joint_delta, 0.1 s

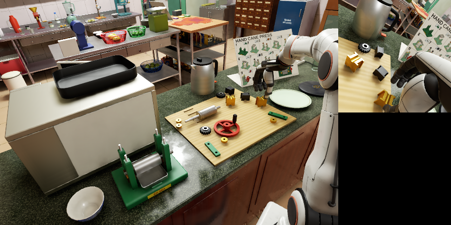R joints 64 15 92 10 46 -48, 411 -552 94, 0 0 -100, 76 -66 0, 58, tips 21 27 177, 30 106 178, 6 106 178, -18 106 173, -54 175 121. Torso joints 303. Base. Camera 124 412 626, 58 -59 -56, -75 -66 -9

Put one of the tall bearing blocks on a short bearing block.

R500502501504499495498t501501500i500498500m500497500r500497499l506488511 B500500500
